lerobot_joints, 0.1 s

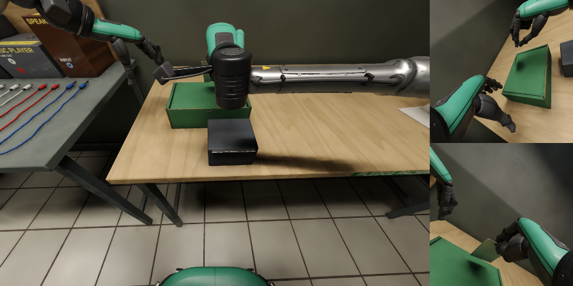R joints 120 31 -96 115 12 -81 93, 648 -1 192, 76 3 -66, 65 3 76, 0, tips 15 40 123, 24 50 125, 6 52 124, -10 43 57, -22 41 51. L joints 114 56 -77 88 106 -61 -18, 654 195 157, 12 -15 -98, -66 73 -19, 86, tips 15 5 124, 21 -95 127, 4 -98 125, -13 -98 122, -28 -93 108. Torso joints 98. Base. Head 0 30. Camera 236 0 336, 65 0 -76, 0 -100 0
{"right_j1.pos": 120.3, "right_j2.pos": 30.9, "right_j3.pos": -95.5, "right_j4.pos": 115.2, "right_j5.pos": 11.6, "right_j6.pos": -81.3, "right_j7.pos": 93.2, "right_grip.pos": 0, "right_thumb_x.pos": 14.8, "right_thumb_y.pos": 40.4, "right_thumb_z.pos": 123.2, "right_index_x.pos": 24.0, "right_index_y.pos": 49.5, "right_index_z.pos": 125.1, "right_middle_x.pos": 5.6, "right_middle_y.pos": 52.2, "right_middle_z.pos": 124.1, "right_ring_x.pos": -10.1, "right_ring_y.pos": 42.7, "right_ring_z.pos": 56.7, "right_little_x.pos": -21.9, "right_little_y.pos": 41.3, "right_little_z.pos": 51.3, "left_j1.pos": 113.8, "left_j2.pos": 56.5, "left_j3.pos": -76.5, "left_j4.pos": 87.6, "left_j5.pos": 105.8, "left_j6.pos": -61.1, "left_j7.pos": -17.8, "left_grip.pos": 90, "left_thumb_x.pos": 15.3, "left_thumb_y.pos": 4.6, "left_thumb_z.pos": 124.4, "left_index_x.pos": 20.6, "left_index_y.pos": -94.9, "left_index_z.pos": 127.3, "left_middle_x.pos": 4.1, "left_middle_y.pos": -97.9, "left_middle_z.pos": 125.3, "left_ring_x.pos": -12.5, "left_ring_y.pos": -97.6, "left_ring_z.pos": 121.6, "left_little_x.pos": -27.6, "left_little_y.pos": -93.3, "left_little_z.pos": 107.7, "t1.pos": 98.0, "forward.pos": 0.0, "left.pos": 0.0, "turn_left.pos": 0.0, "pan.pos": 0.0, "tilt.pos": 29.7}

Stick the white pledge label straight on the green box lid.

{"right_j1.pos": 119.0, "right_j2.pos": 30.4, "right_j3.pos": -97.7, "right_j4.pos": 113.8, "right_j5.pos": 9.0, "right_j6.pos": -79.9, "right_j7.pos": 95.2, "right_grip.pos": 0, "right_thumb_x.pos": 16.9, "right_thumb_y.pos": 55.7, "right_thumb_z.pos": 117.2, "right_index_x.pos": 21.0, "right_index_y.pos": 41.4, "right_index_z.pos": 122.0, "right_middle_x.pos": 5.2, "right_middle_y.pos": 44.8, "right_middle_z.pos": 120.3, "right_ring_x.pos": -9.7, "right_ring_y.pos": 43.0, "right_ring_z.pos": 56.4, "right_little_x.pos": -21.3, "right_little_y.pos": 41.5, "right_little_z.pos": 52.0, "left_j1.pos": 114.3, "left_j2.pos": 53.1, "left_j3.pos": -76.9, "left_j4.pos": 84.0, "left_j5.pos": 105.8, "left_j6.pos": -63.2, "left_j7.pos": -19.4, "left_grip.pos": 74, "left_thumb_x.pos": 15.4, "left_thumb_y.pos": -3.0, "left_thumb_z.pos": 123.8, "left_index_x.pos": 20.6, "left_index_y.pos": -90.9, "left_index_z.pos": 125.3, "left_middle_x.pos": 4.1, "left_middle_y.pos": -85.9, "left_middle_z.pos": 125.3, "left_ring_x.pos": -12.5, "left_ring_y.pos": -85.6, "left_ring_z.pos": 121.6, "left_little_x.pos": -27.7, "left_little_y.pos": -81.3, "left_little_z.pos": 108.8, "t1.pos": 98.9, "forward.pos": 0.2, "left.pos": 0.0, "turn_left.pos": 0.0, "pan.pos": 0.0, "tilt.pos": 29.7}
